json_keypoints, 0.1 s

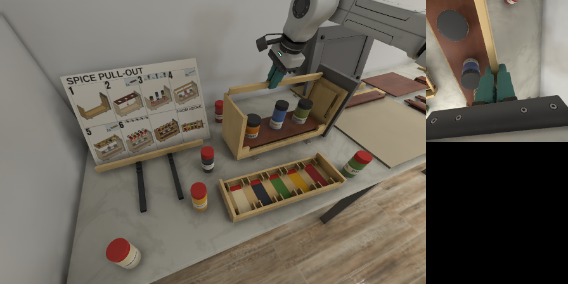R 964 -205 220, 26 3 -96, 96 0 26, 9. Base. Head -20 46. Camera 518 167 502, 65 -24 -72, -34 -94 0
{"arm": {"points": [932.5, -208.5, 336.0, 950.3, -205.0, 216.5, 978.3, -205.1, 224.2]}, "base": [0.0, 0.0, 0.000], "head": [-0.349, 0.803]}

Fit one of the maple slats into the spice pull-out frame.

{"arm": {"points": [934.0, -205.3, 328.9, 955.1, -204.1, 210.3, 974.8, -203.9, 215.6]}, "base": [0.1, 0.0, 0.000], "head": [-0.350, 0.804]}
